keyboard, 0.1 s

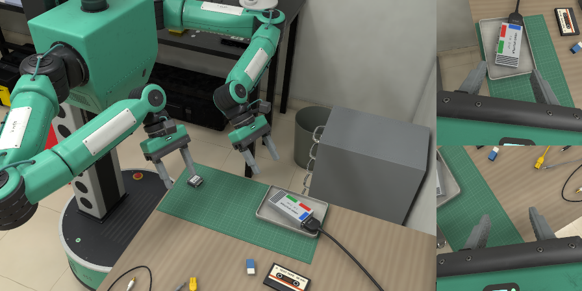R -93 754 747, 36 85 -40, -74 0 -67, 62. L 133 806 855, 48 73 -49, -71 0 -70, 70. Camera 932, 0 66 75, 100 0 0

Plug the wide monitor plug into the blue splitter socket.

esc
